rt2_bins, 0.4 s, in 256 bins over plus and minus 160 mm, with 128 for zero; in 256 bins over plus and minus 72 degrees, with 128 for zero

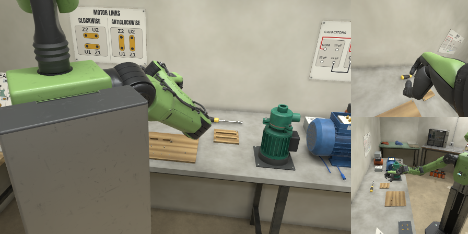R 528 -539 233, 34 -22 -91, 19 -94 29, 11, tips 18 29 106, 18 65 108, 6 44 74, -10 40 66. Base. Camera -597 83 767, 77 -44 -46, -49 -87 2

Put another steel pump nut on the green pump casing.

0 105 135 68 141 145 116 227 128 128 128 128 128 128 128 128 128 128 128 128 128 128 128
